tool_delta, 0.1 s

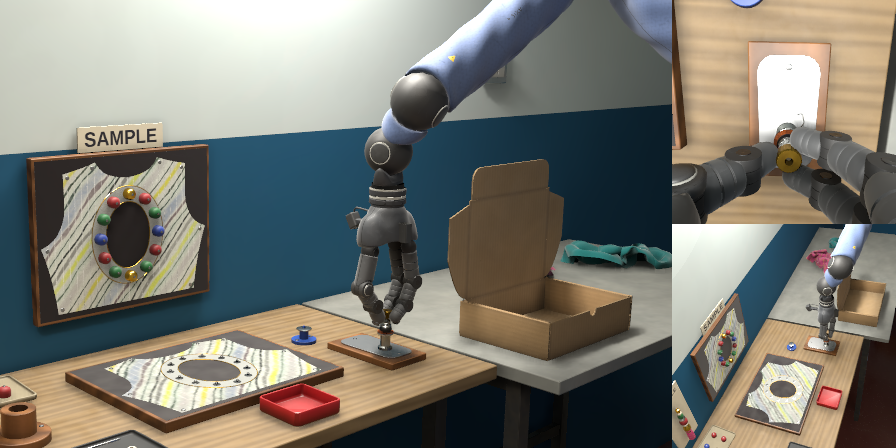R 89 444 1550, 0 100 0, 74 0 67, 5, tips 0 -15 177, 15 14 178, -15 10 177. Camera 526, 0 19 98, 100 -2 0

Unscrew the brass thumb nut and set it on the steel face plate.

R499502498500501447495t500514494i500490496m500494497
